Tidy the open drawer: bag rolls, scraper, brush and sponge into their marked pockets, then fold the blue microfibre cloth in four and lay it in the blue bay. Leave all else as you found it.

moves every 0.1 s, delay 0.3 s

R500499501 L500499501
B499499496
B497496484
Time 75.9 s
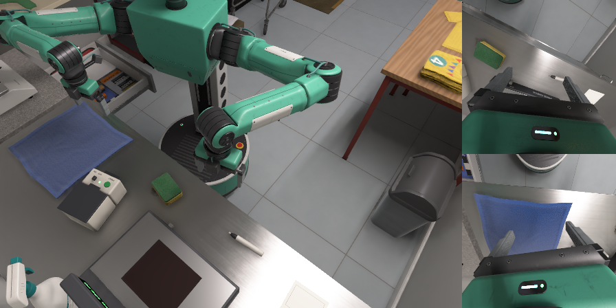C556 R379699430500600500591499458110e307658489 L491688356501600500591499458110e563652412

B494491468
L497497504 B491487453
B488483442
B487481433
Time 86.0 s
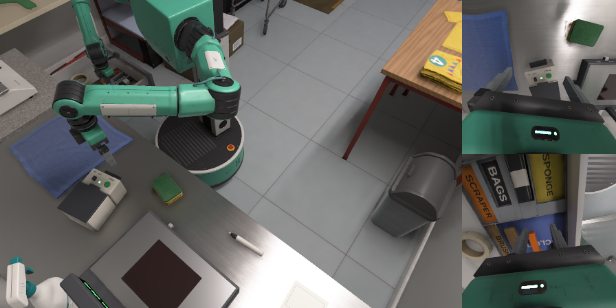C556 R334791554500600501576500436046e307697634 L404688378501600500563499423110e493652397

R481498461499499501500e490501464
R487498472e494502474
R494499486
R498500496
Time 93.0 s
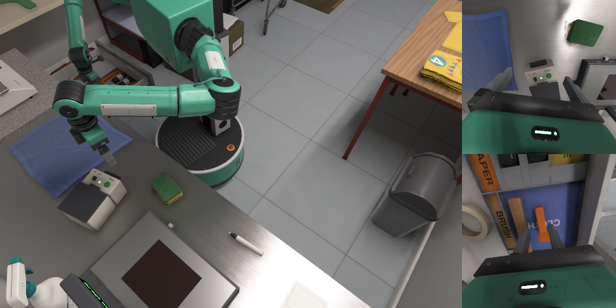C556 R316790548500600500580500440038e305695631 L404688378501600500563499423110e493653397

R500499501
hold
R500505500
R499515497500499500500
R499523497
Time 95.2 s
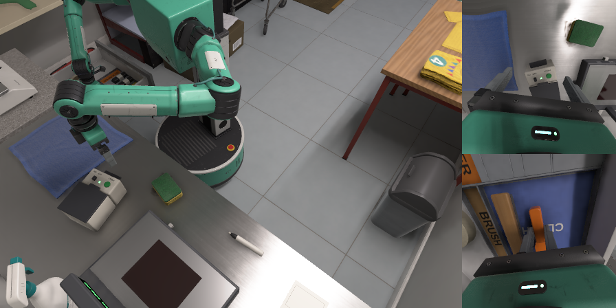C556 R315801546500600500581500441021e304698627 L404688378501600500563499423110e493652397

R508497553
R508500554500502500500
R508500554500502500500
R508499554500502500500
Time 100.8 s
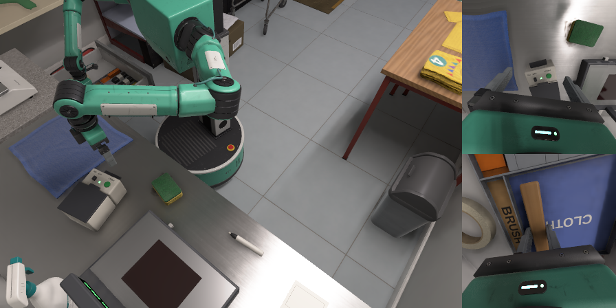C556 R303805553500600500577500436029e305698630 L404688378501600500563499423110e493652397

R476485529
R477500528
R485510518
R494510508
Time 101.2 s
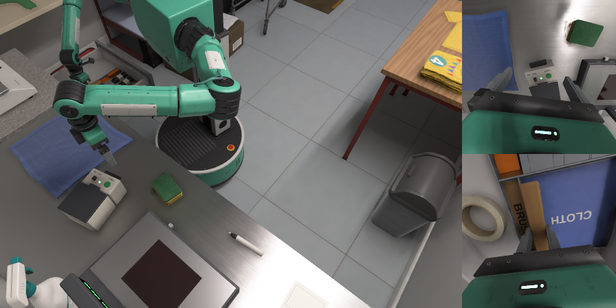C556 R298798558500600500577500436029e307694636 L404688378501600500563500423110e493652397

hold
hold
hold
hold
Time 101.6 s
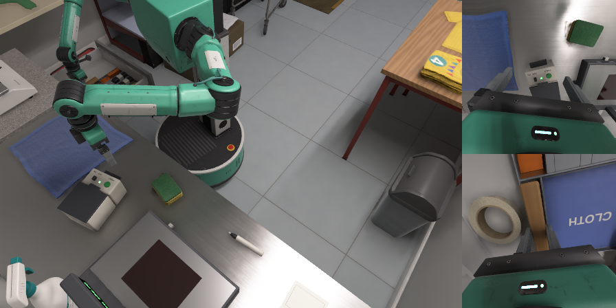C556 R293801564501600500577500436029e310693640 L404688378501600500563499423110e493652397

R501504501
R501509501
R502511501500500501500
R502510501499500501511
R502506501
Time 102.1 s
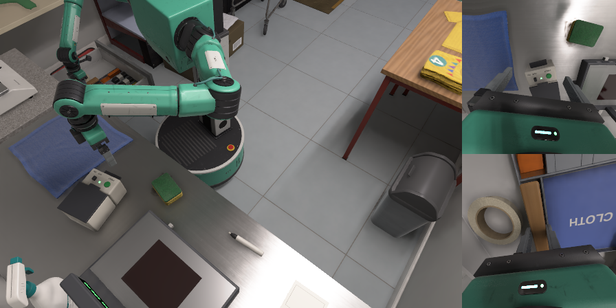C556 R293802565500600500577500436029e309694639 L404688378501600500563499423110e493652397

R501501501500500500500
hold
R500496500
R500485500
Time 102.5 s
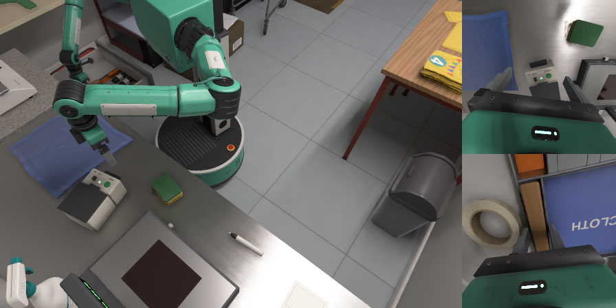C556 R293805565500600500577500436040e309695639 L404688378501600500563499423110e493652397

R501470499500500500540
R504456497500499500540
R508447493500497500534
R513446487500493500500e503484508
R517447482500490500500
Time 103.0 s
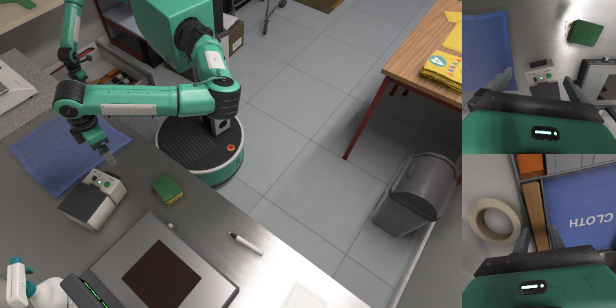C556 R293799565500600500577500436048e310693641 L404688378501600500563499423110e493652397

R521450479500489500500
R522451477500488500500
R522451476500488500500
R523451477500488499500
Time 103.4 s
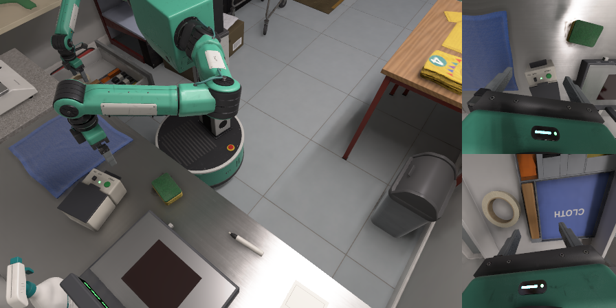C556 R298777560499600500582500443082e312687645 L404688378501600500563499423110e493652397

R523451477500488499500e488488482
R523452477501488500500
R522451477501488500500
R522451477500488500500
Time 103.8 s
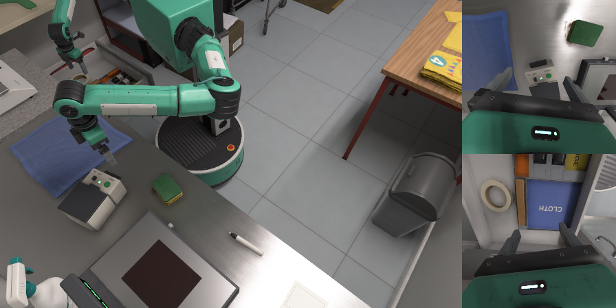C556 R307757550499600499591500458082e310684642 L404688378501600500563499423110e493652397

R523451477500488500500
R523452477500488500500
R522452477500488499500e488479468
R522452477500488499500e490475466
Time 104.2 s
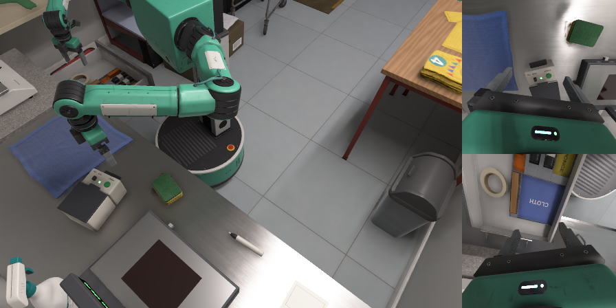C556 R316737540499600500597501475082e304678633 L404688378501600500563499423110e493653397

R522452478500488500500e492474464
R521453478500489500500e494474463
R517462482500491500500
R513473488500493500500
